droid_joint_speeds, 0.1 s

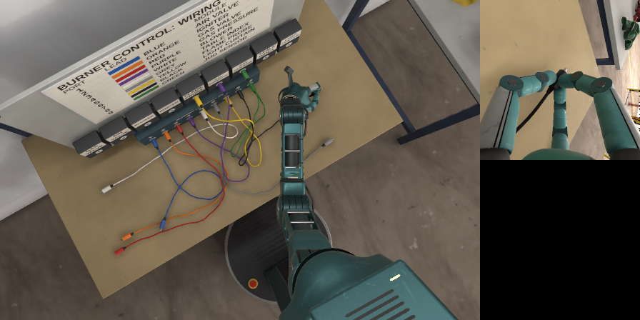R joints 30 15 84 -3 -59 101, 471 -347 79, 0 -77 -63, -82 -36 44, 8, tips 0 -15 151, 6 3 148, -13 7 152. Torso joints 756. Base. Camera 269 62 1281, 11 -6 -99, -51 -86 0

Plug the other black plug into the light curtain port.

[0.23, 0.00, 0.31, 0.76, -0.48, -1.21, 1.00, 0.000, 0.000, 0.000, -0.012, -0.007, -0.004, -0.010, -0.005, 0.000, 0.000, 0.000, 0.000, 0.00]
